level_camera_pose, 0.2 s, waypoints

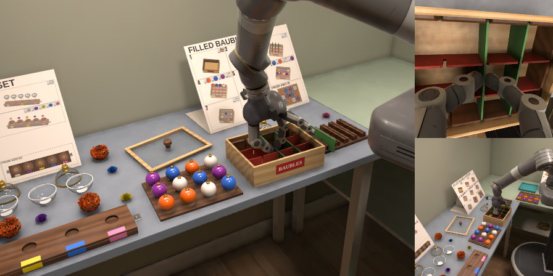R 146 596 992, 23 97 10, 89 -25 39, 0, tips 0 -13 176, 30 111 167, 0 10 179, -30 111 167. Base. Camera 1455, -3 49 87, 100 7 0
R537649498523597510589475539000t500500500i500500500m500500500r500500500 B500500500

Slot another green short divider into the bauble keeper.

Rt500498500m500502500r500501499
